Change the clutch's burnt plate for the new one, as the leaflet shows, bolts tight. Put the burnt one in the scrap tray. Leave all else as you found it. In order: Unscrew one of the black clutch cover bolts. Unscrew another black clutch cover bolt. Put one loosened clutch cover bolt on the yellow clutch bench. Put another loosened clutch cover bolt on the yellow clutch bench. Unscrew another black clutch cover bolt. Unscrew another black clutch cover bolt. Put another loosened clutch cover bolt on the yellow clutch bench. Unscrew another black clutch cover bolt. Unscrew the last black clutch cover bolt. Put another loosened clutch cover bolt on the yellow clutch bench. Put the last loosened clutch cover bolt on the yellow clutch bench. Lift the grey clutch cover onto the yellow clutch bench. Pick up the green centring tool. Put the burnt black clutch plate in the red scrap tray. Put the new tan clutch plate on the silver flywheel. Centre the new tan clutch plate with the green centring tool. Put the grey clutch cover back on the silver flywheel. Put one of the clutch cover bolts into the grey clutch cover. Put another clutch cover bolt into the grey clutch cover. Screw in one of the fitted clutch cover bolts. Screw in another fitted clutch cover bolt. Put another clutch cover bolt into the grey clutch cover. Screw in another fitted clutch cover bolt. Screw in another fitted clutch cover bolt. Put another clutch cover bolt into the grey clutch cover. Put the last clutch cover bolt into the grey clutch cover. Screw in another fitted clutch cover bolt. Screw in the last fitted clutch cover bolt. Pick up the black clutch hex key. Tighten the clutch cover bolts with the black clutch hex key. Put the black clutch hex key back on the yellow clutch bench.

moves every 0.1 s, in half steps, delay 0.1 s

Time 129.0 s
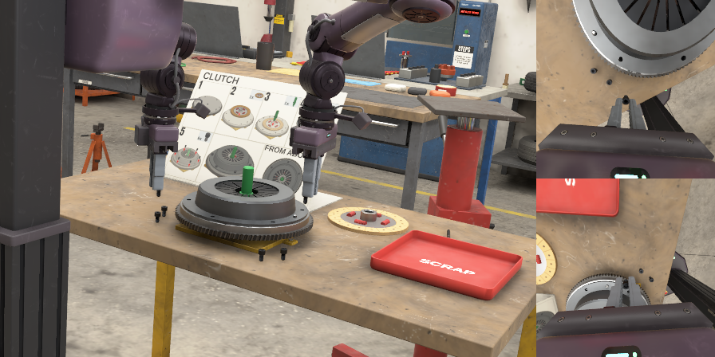C514 R528595598500600501455501411011e555496536 L454604621500600500534500406012e418491669

R499578496500554500500 L498556501499512498500
R497576500502534499500 L498544501499504498500
R497568500502512499500e498526528 L496530498e496528498
R497548500 L496520498e491528501
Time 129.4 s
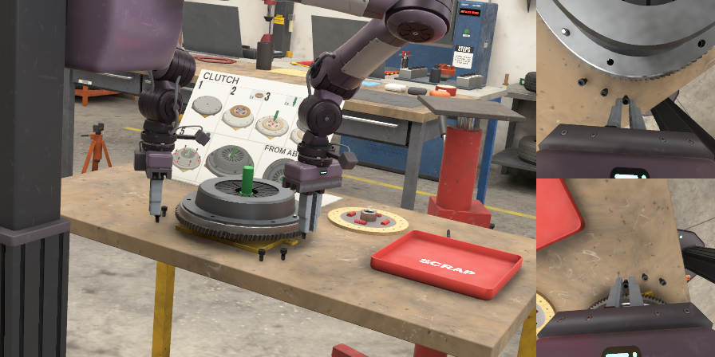C514 R528614596500600500424500435011e554504540 L454617621500600500521500402012e420501668

R497526500 L497514500e488524504
R496510498500500500500 Le493516500
hold
hold
